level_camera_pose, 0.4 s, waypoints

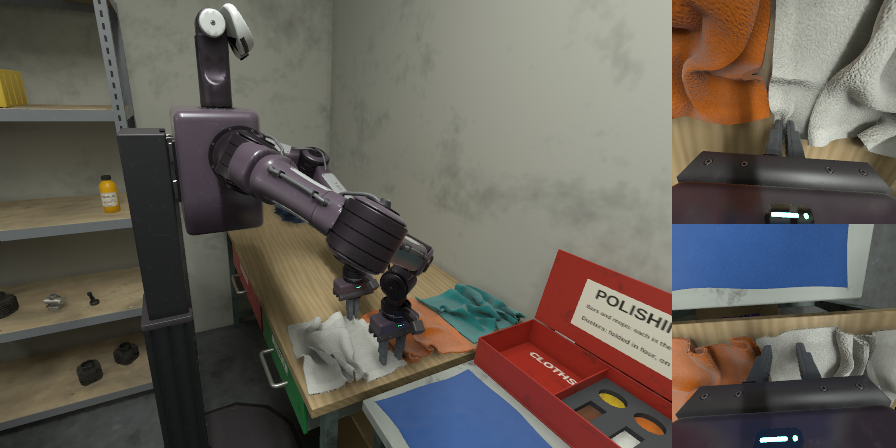R 151 591 689, 0 100 0, -90 0 -44, 34. L 65 605 877, 0 100 0, -89 0 -45, 4. Base. Camera 1441, 1 34 94, 100 -3 0
R538648422500600500410500456034 L516651469500600500411500455004 B500500500

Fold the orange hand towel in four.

R536647423500600500411500455058 L516651469500600500410500456002
